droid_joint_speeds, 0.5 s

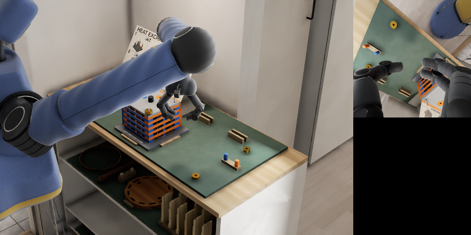R joints 130 34 -117 122 -69 25 38, 630 -137 193, 0 1 -100, -74 68 1, 39, tips 0 -32 158, 15 30 160, -15 30 160. Torso joints 609. Camera -184 -1652 1247, 40 75 -52, 89 -46 0

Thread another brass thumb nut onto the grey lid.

[-0.08, 0.36, -0.35, 0.14, 0.08, -0.37, -1.67, 0.74, 0.000, 0.000, 0.000, 0.000, 0.000, 0.000, 0.000, 0.000, 0.000, -0.002]
